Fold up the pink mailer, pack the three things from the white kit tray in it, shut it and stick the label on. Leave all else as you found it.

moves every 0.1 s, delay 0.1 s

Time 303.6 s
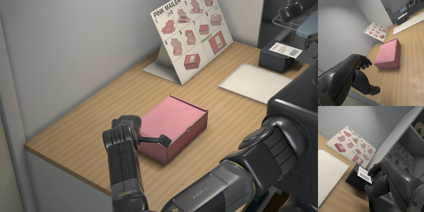C536 R651736664446576536437436544030t515524624i523569625m506569625r490540566l478539560e685727564 L489717504500594534498534406073t515498625i521409625m504410625r488409622l473409608e502679389

hold
hold
R489504507
R479508515
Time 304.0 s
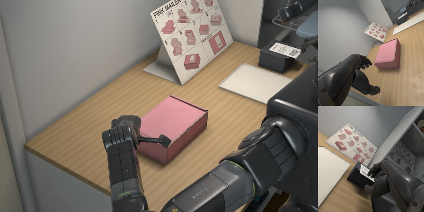C536 R649739665447577536437436544030t515524624i523569625m506569625r490540566l478539560e683728565 L489717504500594534498534406073t515498625i521409625m504410625r488409622l473409608e502679389

R477507516500499500500
R482503512
R490500507
hold
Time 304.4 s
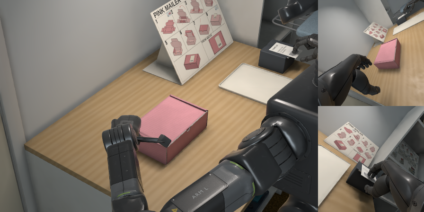C536 R641741670447577535437436544030t515524624i523569625m506569625r490540566l478539560e679727570 L489717504500594534498534406073t515498625i521409625m504410625r488409622l473409608e502679389

hold
Rt500502501i500497500m500498501
Rt500504501i500495500m500496501
Rt500504500i500495500m500495500
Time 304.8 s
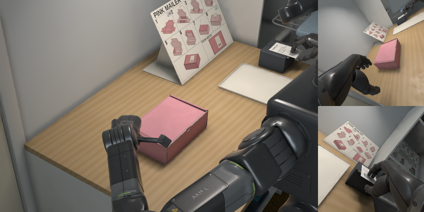C536 R641741671447577536437436544026t515526625i524566626m506568626r490540566l478539560e678727570 L489717504500594534498534406073t515498625i521409625m504410625r488409622l473409608e502679389

Rt500506500i500495500m500494500
Rt500506500i500494500m500499500
Ri500494500m500500499
Rt500505500i500500499
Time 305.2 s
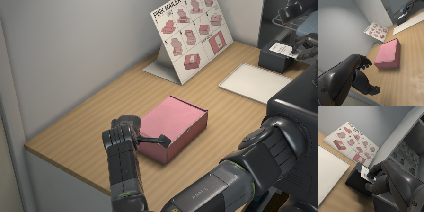C536 R641741671447577536437436543017t515532625i524562626m506565626r490540566l478539560e678727570 L489717504500594534498534406073t515498625i521409625m504410625r488409622l473409608e502679389

Rt500505500i500500499
Rt500505500
Rt500505500
Rt500505500
